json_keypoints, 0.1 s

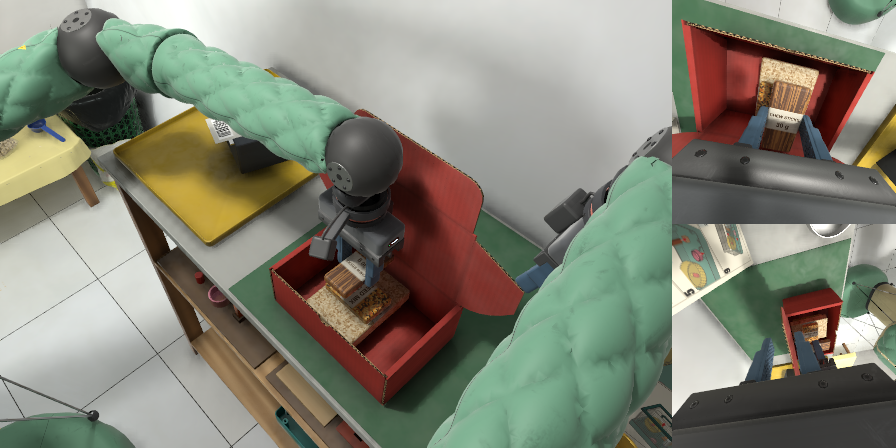R 767 -592 253, -1 34 -94, -100 -4 0, 30. L 686 -390 125, 0 0 -100, -4 100 0, 44. Base. Camera 374 -704 750, 42 48 -77, 75 -66 -1
{"right": {"points": [769.2, -632.8, 365.7, 792.5, -591.1, 252.8, 742.5, -593.0, 252.9]}, "left": {"points": [686.5, -389.5, 244.6, 685.2, -357.5, 124.6, 687.6, -421.5, 124.6]}, "base": [0.0, 0.0, 0.000]}

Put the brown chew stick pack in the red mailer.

{"right": {"points": [769.0, -633.6, 365.4, 792.2, -591.9, 252.5, 742.2, -593.7, 252.6]}, "left": {"points": [686.8, -390.3, 226.9, 685.7, -362.9, 107.0, 687.7, -417.3, 106.9]}, "base": [0.0, -0.1, 0.000]}
